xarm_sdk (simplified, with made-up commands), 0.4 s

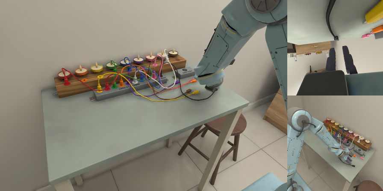R 511 -156 836, 29 -71 -64, 93 37 0, 18. Base. Camera 91 419 1244, 71 -38 -60, -45 -89 2
arm.set_servo_cartesian([511.0, -156.1, 836.3, 179.8, 50.0, 111.7])
arm.set_gripper_position(209)
base.move(0.0, 0.0, 0.0)

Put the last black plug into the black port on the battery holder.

arm.set_servo_cartesian([517.4, -176.9, 823.9, 180.5, 49.8, 115.3])
arm.set_gripper_position(216)
base.move(-0.1, 0.0, 0.0)
